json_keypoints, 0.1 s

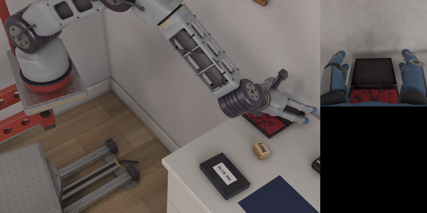R 893 -519 41, 85 13 -50, 16 -99 0, 126, tips 18 -74 147, 18 74 147, -18 74 147, -18 -74 147. Base. Camera 243 -1018 762, 31 63 -71, 90 -44 0
{"arm": {"points": [790.9, -535.4, 101.2, 882.0, -447.2, 40.8, 904.8, -591.5, 41.0], "thumb": [18.4, -73.9, 146.7], "index": [18.4, 73.7, 146.7], "middle": [-18.4, 73.7, 146.7], "ring": [-18.4, -73.7, 146.7]}, "base": [0.0, 0.0, 0.000]}

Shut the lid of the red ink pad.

{"arm": {"points": [792.3, -534.0, 89.0, 883.5, -445.9, 28.5, 906.2, -590.2, 29.0], "thumb": [18.4, -73.8, 146.7], "index": [18.4, 73.6, 146.7], "middle": [-18.4, 73.6, 146.7], "ring": [-18.4, -73.6, 146.7]}, "base": [-0.3, 0.0, 0.000]}
